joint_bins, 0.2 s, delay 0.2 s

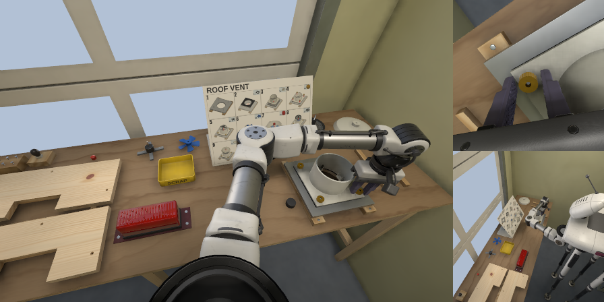R joints 12 83 85 90 -83 -94 -90, 550 -468 59, 1 0 -100, 19 98 0, 30. Torso joints 666. Base. Camera 249 -7 608, 68 -6 -73, -9 -100 0

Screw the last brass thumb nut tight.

128 124 124 128 133 124 63 33 129 128 128 128
